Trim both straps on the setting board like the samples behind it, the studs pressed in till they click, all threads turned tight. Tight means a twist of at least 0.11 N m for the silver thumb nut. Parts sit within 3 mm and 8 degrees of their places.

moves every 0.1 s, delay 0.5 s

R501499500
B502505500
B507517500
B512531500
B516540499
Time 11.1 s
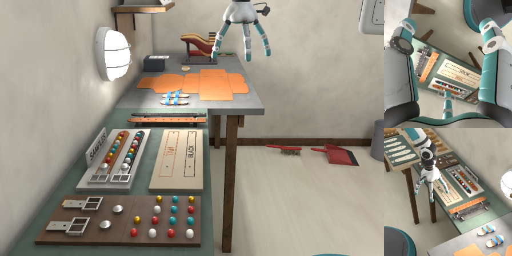C523 R537546509500600500456500410158t500410647i585472647m553573647r447573647l415472647e582401470

B516541499
B512532500
B506515500
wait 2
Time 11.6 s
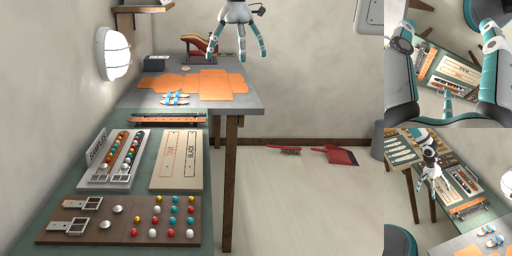C523 R530546504500600499456500410158t500410647i585472647m553573647r447573647l415472647e576401465

hold
hold
hold
hold
hold
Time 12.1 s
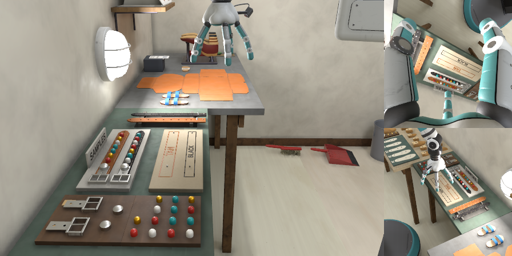C523 R522546496500600500455500410158t500410647i585472647m553573647r447573647l415472647e566401455

hold
hold
Ri503499499l497499499
Ri512496494l488496494
Ri519494489l481494489
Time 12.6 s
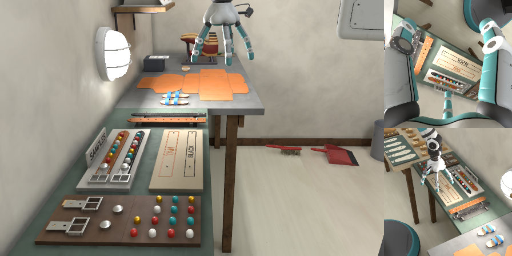C523 R521546495500600500456500410158t500410647i585472647m553573647r447573647l415472647e566401456

Ri516495491l484495491
Ri513496491l487496491
Ri512496491l488496491
hold
hold
R492509503500499500500t500501500m499499500r501499500
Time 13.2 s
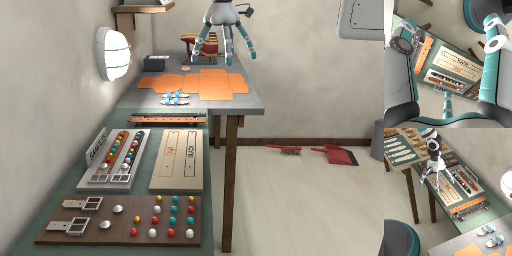C523 R521546495500600500455500410158t500410647i595469642m553573647r447573647l405469642e566401456

R483519507500497501500t500504500m497496500r503496500
R475527511500494501500t500508500m496494500r504494500
R471531513500491500500t500510500m494492500r506492500
R470534514501490500500t500510500m494492500r506492500
R470534514501490501500t500508500m494491500r506491500
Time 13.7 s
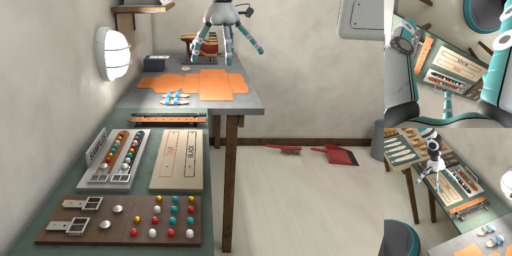C523 R522546496500600500455500410158t500410647i612464630m553573647r447573647l388464630e566401456

R469533514500489501500t500507500m494491500r506491500
R468534514500489501500t500505500m494491500r506491500
R468534514501490501500t500506500m493491500r507491500
R469534514501490501500t500506500m493491500r507491500
R469534514500489500500t500507500m493491500r507491500
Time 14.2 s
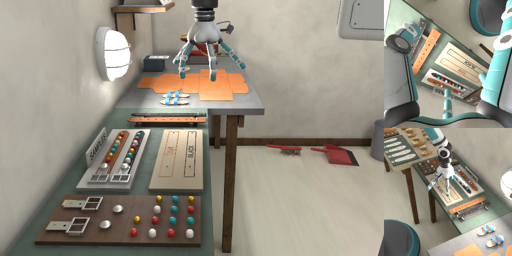C523 R508561501501600500467500406142t500421647i612463629m546564647r454564647l388463629e553415464

R469533513500490500500t500508500m493491500r507491500
R473529512501493501500t500509500m493491500r507491500
R478524510501496501500t500509500m493491500r507491500
R488513506500498501500t500508500m493490500r507490500
Rt500508500m493490500r507490500
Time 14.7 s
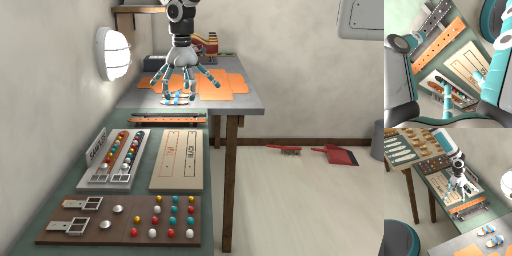C523 R490580509500600500486500401114t500431647i612463629m537551647r463551647l388463629e541437470

Rt500509500m493490500r507490500
Rt500511500m493491500r507491500
R501500500t500512500m497495500r504495500
Rt500512499m497496499r503496499
Rt500511499
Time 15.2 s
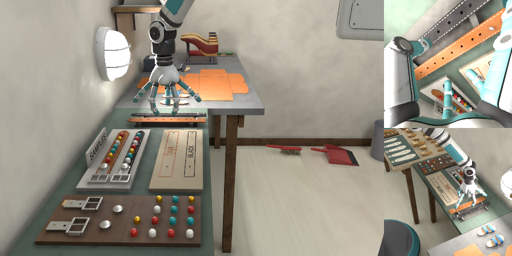C523 R477594514501600500498500400084t500444647i612463629m527538647r473538647l388463629e534458472

Rt500502499m498497499r502497499
Rt500507497i497501503m495493497r505493497l503501503
Rt500501500i501500500m500500501r500500501l499500500
R501501500t500503501m501501501r499501501
R500506500
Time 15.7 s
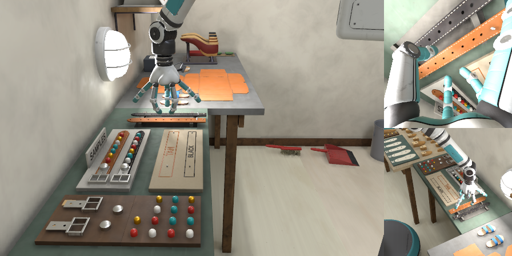C523 R477594514500600500498500400055t500459647i612463629m520527647r481527647l388463629e535458473

R500511500t500501500m500499499r500499499
R500513500t500502500m501501500r499501500
R501511500
R501509499
R501507500
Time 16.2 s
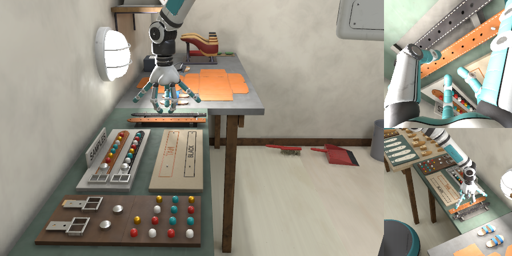C523 R477595514500600500498500400046t500466646i612464630m518524647r483524647l388464630e534459473

R501507500500501500500
R501505500
hold
hold
hold
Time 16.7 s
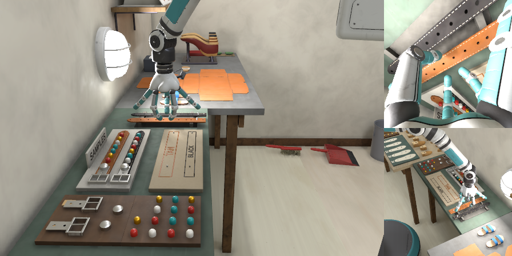C523 R477601514500600500498500400046t500469646i612464630m519525646r482525646l388464630e534464473

hold
hold
R502498500
hold
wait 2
Rt500502500m498498500r502498500
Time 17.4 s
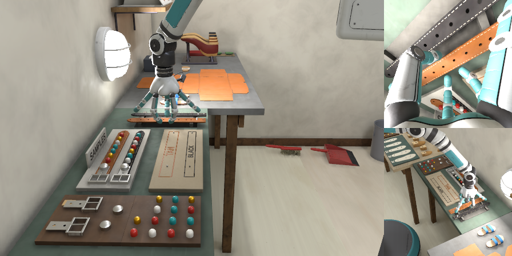C523 R477603514500600500497500400047t500469646i612464630m519525647r482525647l388464630e534466473

Rt500504500m497496500r503496500
Rt500504500
Rt500504500m497496500r503496500
Rt500504500m497496500r503496500
Rt500504500m497496500r503496500
Rt500504500m497496500r503496500
Rt500504500m497496500r503496500
Rt500504500m497496500r503496500
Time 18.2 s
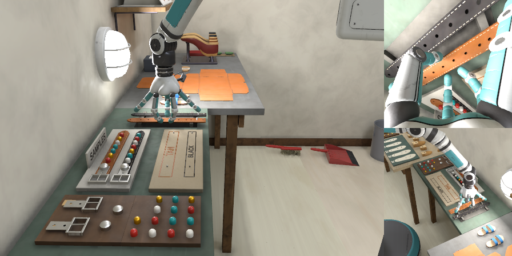C523 R477603514500600500497500400039t500472646i612464630m516522647r484522647l388464630e534466473

Rt500504501m497495500r503495500
Rt500502499m498498498r501497498
Rt500507496i499500501m496494496r504494496l501500501
Rt500512493i496501504m493490493r507490493l504501504
Rt500515492i493502506m493489493r507489493l507502506
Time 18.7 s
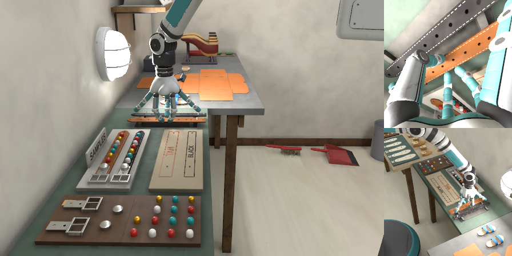C523 R477603514500600500497500400027t500478646i612464630m512517647r488517647l388464630e534466473

R501497500i493502506l508502506
R501494500i494502505l506502505
R501490500i494502504l506502505
R501486499l506502504
R502483496500502500500i497501502l504501503
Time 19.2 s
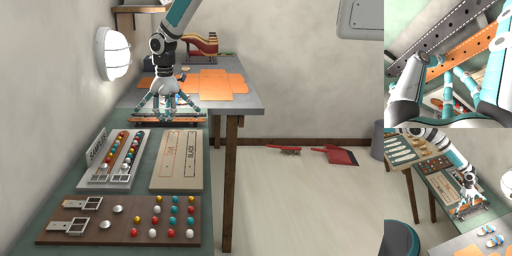C523 R477603514500600500497500400025t500478647i608465633m511516647r489516647l391465633e534466473

R502481491500507500500i495502503
R502483486500511500500i494502504l503501501
R502487482500515500500i495502503l500501500
R503491480500518500500i496501502
R503495479500519500500l503501502
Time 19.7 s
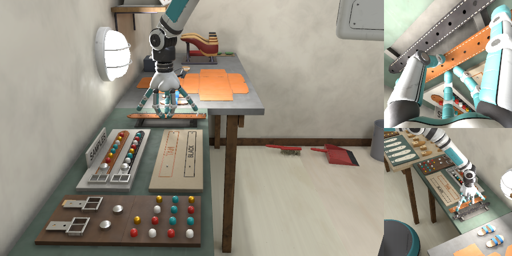C523 R477598514500600500497500400025t500478647i600467639m511516647r489516647l401468640e534463473

R503498478500518500500i498501501l504501502
R503499478500518500500i497501501l503501502
R504499479499519500500
R503499479499519500500i497501501l502500501
R503499478500518500500l501500500
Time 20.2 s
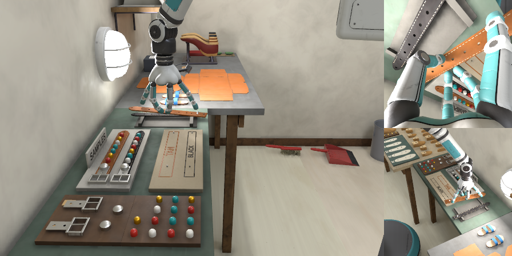C523 R478592506500600500471500404025t500478647i594470643m511516647r489516647l401468641e534452469

R503499478500518500500
R503499479500518500500l501500500
R503499479500519500500l503501501
R504499478499519500500
R504499479499518500500l503501502
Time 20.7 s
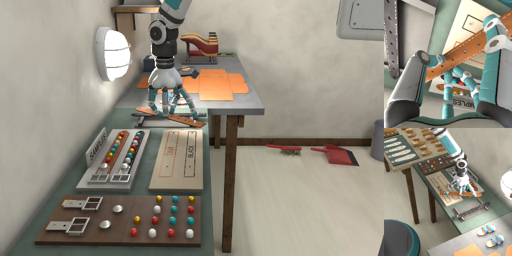C523 R479592494500600500440500420025t500478647i590471645m511516647r489516647l405469643e532447464

R503499479500518501500
R503499478500518500500
R503499478500519500500
R503499479500519500500l500500499
R504498479499518500500
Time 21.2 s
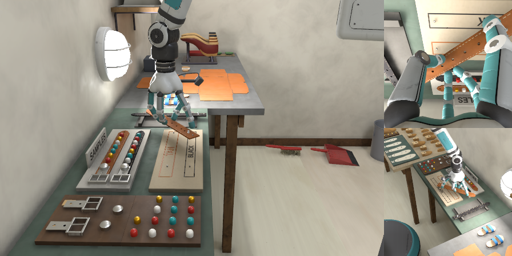C523 R481592481500600500414500448025t500478647i590471645m511516647r489516647l409470644e530443457

R503498479499518500500
R504499477500517500500l501500500
R504499474500514500500
R503499477500510500500
R502499488
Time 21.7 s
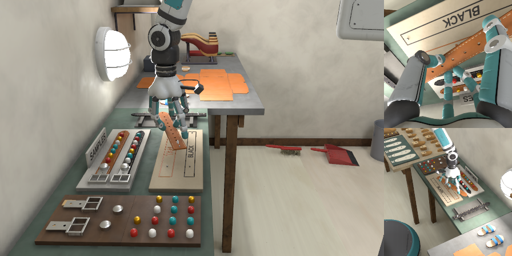C523 R482592470500600500403500477025t500478647i590471645m511516647r489516647l410471645e529440452

hold
hold
hold
hold
R500511500
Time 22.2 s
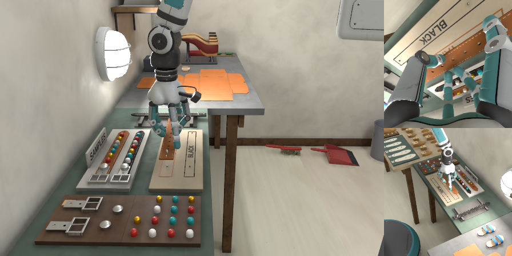C523 R483591458500600500400500503025t500478647i590471645m511516647r489516647l411471645e527438445

R498522501
R498522501
R499516501500500501500
R501510500
R502507500
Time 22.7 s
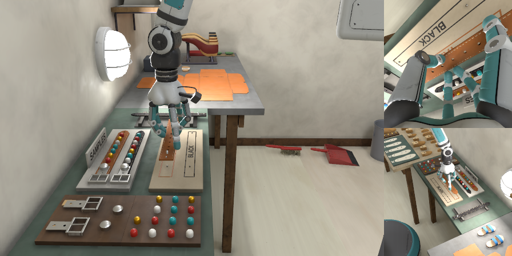C523 R483592458500600500400500503025t500478647i590471645m511516647r489516647l411471645e527438445

R501505501
R501505501
hold
hold
Rt500514492l499500500
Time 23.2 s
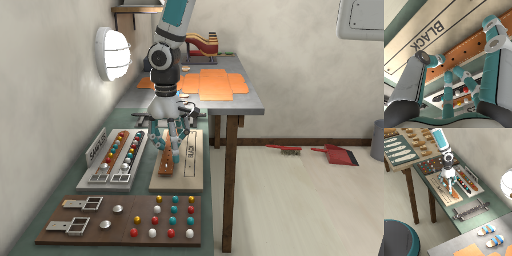C523 R482602458500600500400500503025t500478647i590471645m511516647r489516647l411471645e524447446

R501498500t500510494i506498497m496493495r504493495l494498497
Rt500502498i516495491m501500498r499500498l487496493
Rt500496500i515495491m505505500r495505500l483495489
Rt500495500i515495489m506506500r495506500
Rt500494500i510497492m505506501r495506501l489496491
Rt500497501i508497493m502503501r498503501l493498494
R502498500
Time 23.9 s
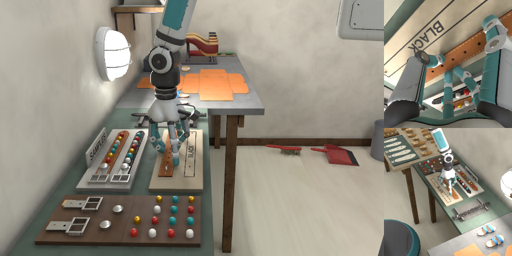C523 R482604458500600500400500503025t500478647i590471644m511516647r489516647l410470644e524448446

R502494500t500501500
R501489501i502499498m500499500
R501485502i503499497
R501483505
R501484511500496500500i501500499
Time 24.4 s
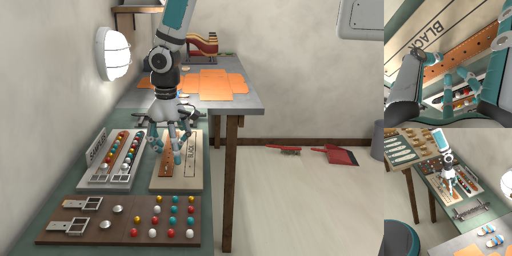C523 R482603458500600500400500503039t500472646i611464631m516522646r484522646l391464632e524448446

R500486518500492500500i501500499
R500491523500487500500i502500498
R500494526500483500500
R500497527500482500500
R500499527500482500500i503499497
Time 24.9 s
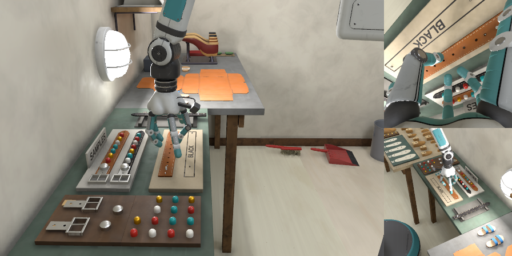C523 R482598459500600500400500503038t500473646i612463630m516522647r484522647l389464630e525443446

R500500526500481500500
R500499526500481500500
R500499527501481500500
R500499527501481501500i502499498
R501499526500481500500
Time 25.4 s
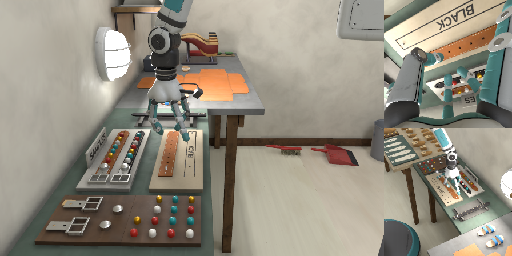C523 R481594471500600500403500478038t500473646i611464631m516522647r484522647l389464630e528442452

R500499526500482500500
R499499527500482500500i500500499
R500499527500481500500
R500499526501481500500
R500499526501481501500i503499497
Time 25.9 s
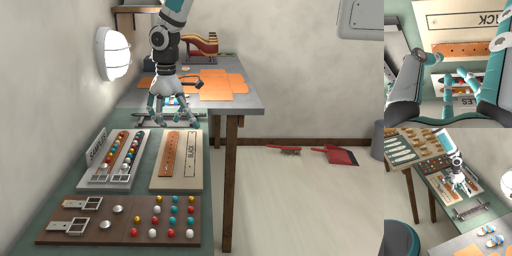C523 R481594485500600500417500445038t500473646i612464630m516522647r484522647l389464630e530445460

R500499526500481500500i504499496
R500499527500482500500i504499496
R500499526500482500500i502499498
R500499526501481500500
R500499526501481501500
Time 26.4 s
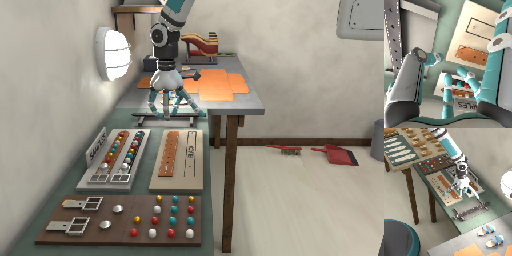C523 R480594500500600500441500419038t500473646i610464632m516522647r484522647l389464630e533450467

R500499527500482501500i503499497
R500499530500485500500
R500499531500489500500
R500499520500494500500
R500499507
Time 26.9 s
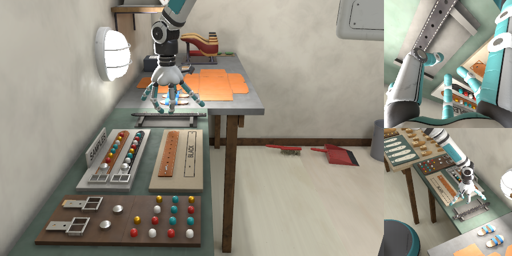C523 R479594514500600500473500404038t500473646i610464632m516522647r484522647l389464630e535456473

R501499500
hold
R501500499
R500508499
R500516499
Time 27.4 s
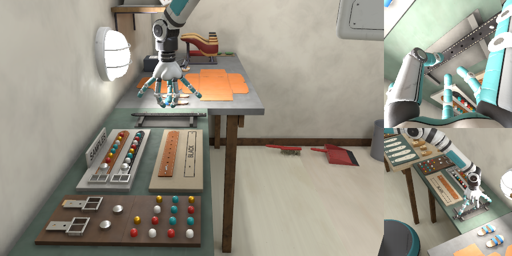C523 R478594528500600499497499400038t500473646i611464631m516522647r484522647l389464630e538465478

R501517499
R501513500
R501510500
R501507500
hold
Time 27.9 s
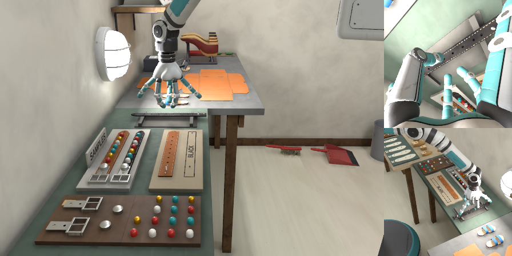C523 R478595528500600500497500400038t500473646i611464631m516522647r484522647l389464630e538466478

R500500500
hold
R501499499
hold
Rt500501500m499499500r501498500l498499499
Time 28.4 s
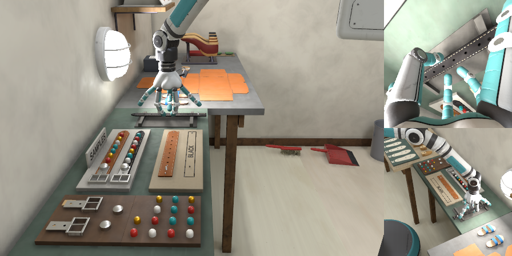C523 R478603528500600499497499400038t500473646i611464631m516522647r484522647l389464630e538474478

Rt500504500m497496500r503495500
hold
Rt500504501m497496500r503495500
Rt500504500m496496499r504495499
Rt500505500m497496500r504495500
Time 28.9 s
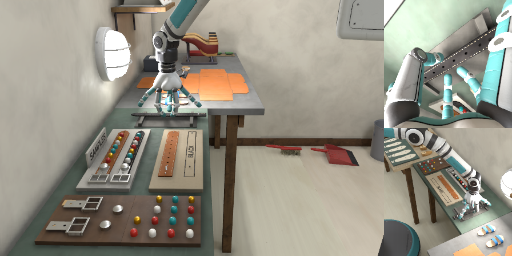C523 R478603528500600499497499400038t500473646i611464631m516522647r484522647l389464630e538474478

Rt500506500m497496500r504495500
Rt500505500m497496500r503496500
Rt500505500m497496500r500499499
Rt500505500m497495500
Rt500505497i501500499m497496497r504494497l501500501
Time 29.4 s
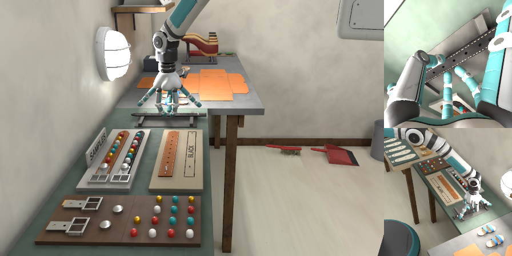C523 R478603528500600500497500400025t500479647i611464631m512517647r488516647l387463629e538474478

Rt500510494i498501501m495492494r507490495l504501503
R501500499t500514490i495502504m493488491r509486492l507502506
R501496499i494502505
R501492500t500513492i495502504m495490494r507489493l506502505
R501486500t500511494i497501502m497492495r506490494l506502505
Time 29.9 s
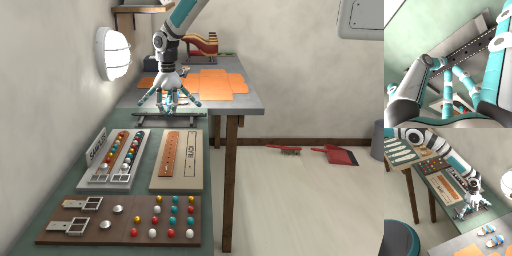C523 R478602528500600500497500400018t500484648i611464631m509514648r490515647l387463629e538474478

R502484497m497492496l506502505
R503481492500503500500l506502504
R505481487500507500500i502499499l505502503
R506485481500512500500
R507490476500516500500l504502502
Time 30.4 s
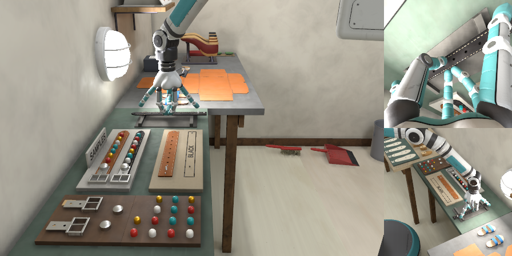C523 R478601528500600500497500400016t500483647i602467639m507514646r491514647l394465635e538472478

R508495473500518500500t500512494m497492495l505502503
R508498472500519500500t500513493m496491495r507489493l506502503
R509499472499519500500t500514492m495490494r508488492l505501503
R509499472499519500500t500515491i499500500m495489494r508487492l504501502
R509499473500519500500l503501501
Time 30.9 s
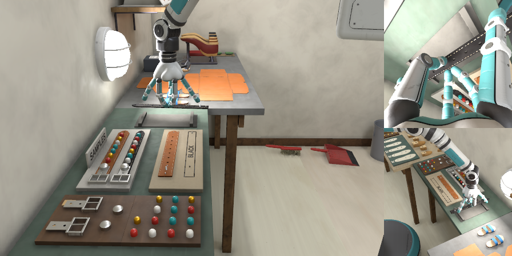C523 R480593523500600500486500401016t500483647i598468641m507514646r491514647l402468641e537460476

R508499472500519499500i498501501
R508499472499519500500i496502502
R509499472499519500500i495502503
R509499472500519500500
R508499473500519500500i495501502
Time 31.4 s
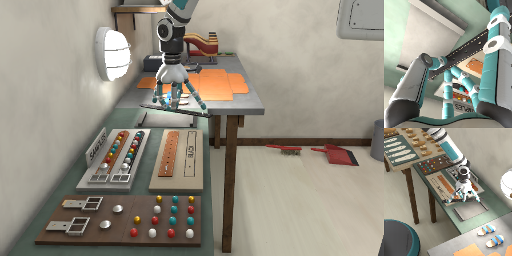C523 R484592508499600500453500412016t500483647i599468640m507514646r491514647l409470644e536449471

R508499473499519500500
R509499473499520500500
R509499472500519500500i498501501
R509499472500519500500
R508499473500519500500
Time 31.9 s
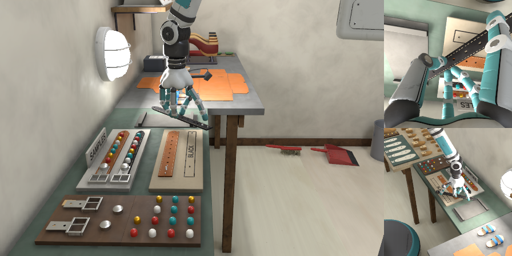C523 R488592492500600500422500437016t500483647i594470643m507514646r491513647l411471645e534441464

R508499473499519500500
R509499472499519500500
R509499472500519500500
R510499470500515500500
R509499470499510500500
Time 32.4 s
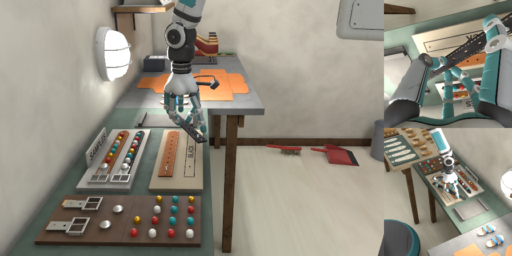C523 R492592478500600500406500465016t500483647i590471645m507514646r491513647l411471645e533437458

R506499481499505500500
R503499494500502500500t500513493m496491495r507489493
Rt500512494i499500500m497492496r506490494l501500500
Rt500511494
R501501500
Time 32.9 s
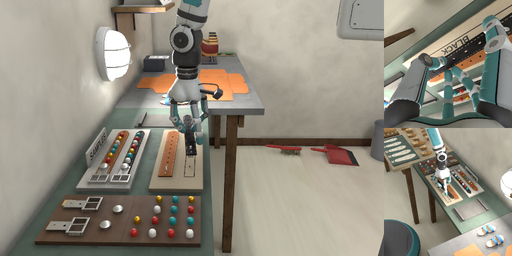C523 R497592463500600500400500498016t500483647i589471645m507514646r491513647l411471645e531434450

R500511500l499500500
R499521501500501500500
R499522501
R500516501
R501510501
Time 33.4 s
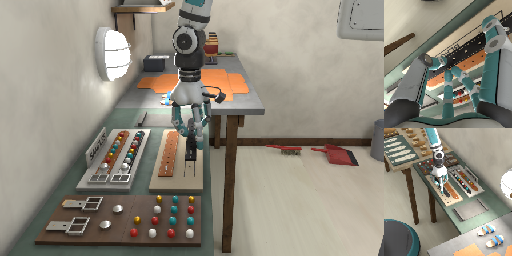C523 R498592458500600500400500503016t500483647i588471645m507513646r491513647l412471645e530433447

R501507500
R501505500
R501505500
hold
hold
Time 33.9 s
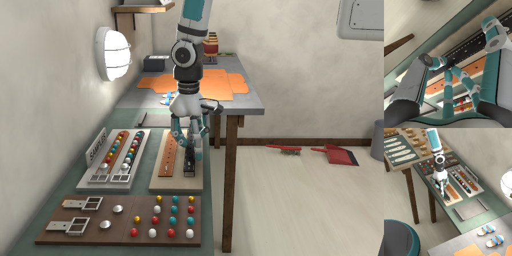C523 R497601458500600500400500504016t500483647i588471645m507513646r491513647l411471645e527442448

Ri501500500
Rt500513493m497491495
Rt500511494i503499499m498493496r505491494l498499499
R501499501t500504497i511497494m501497498r501496497l489496494
Rt500497499i517495490m505503500r497503499l483494490
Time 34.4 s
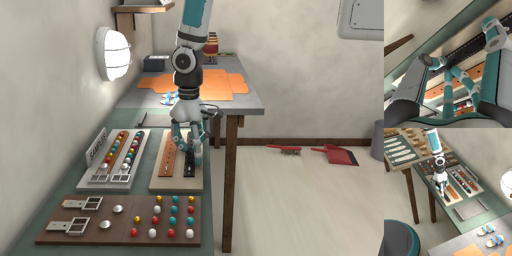C523 R497604458500600500400500504016t500483647i589471645m507514646r491514647l411471645e526444448

Rt500495500i514495491m507505501r495505500l484495490
Rt500494500i512496491m507506501r495506500l488496491
Rt500496501i509497492m504504501r497504501l492498493
Rm501501500r499501500l494498494
R501498500
R501496500i502499498
R501493500
R502491500
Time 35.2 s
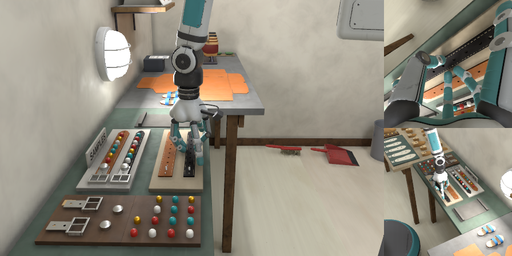C523 R497604458500600500400500504026t500479646i605466635m512517646r488517647l393465635e526444448

R502489500
R501486500
R501481501
R502483501
R502490500
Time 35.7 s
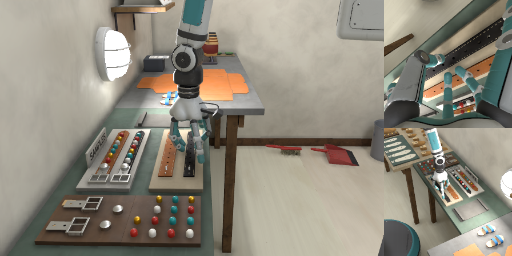C523 R497602458500600500400500504030t500477647i612463629m513518646r487518647l388463629e526442448

hold
hold
R501500501
hold
hold
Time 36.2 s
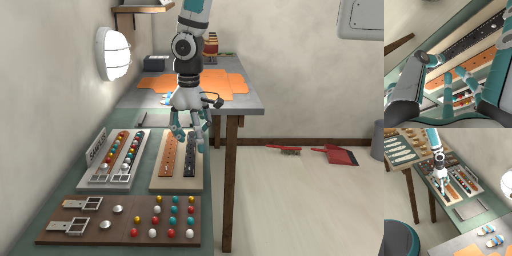C523 R497595458500600500400500504030t500477647i612463629m513518646r487518647l387463629e529436447

R501499501
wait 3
Rt500497501m502503501r498503501
Rt500481505m511516505r489516505
Rt500460506m526535506r474535506
Rt500447501m533545501r467545501
Rt500452495m530541495r470541495
Rt500469493
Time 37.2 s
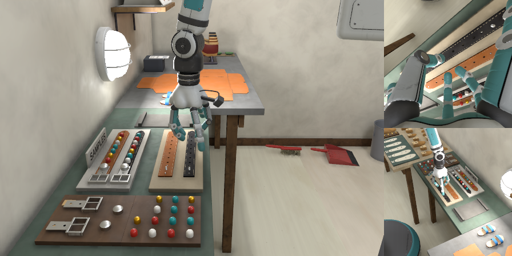C523 R497594458500600500400500504030t500476647i612463629m513519647r487519647l387463629e529435447

hold
hold
hold
R501500499t500501500m499500500
R498500488500501501500t500511500m498497500r502497500
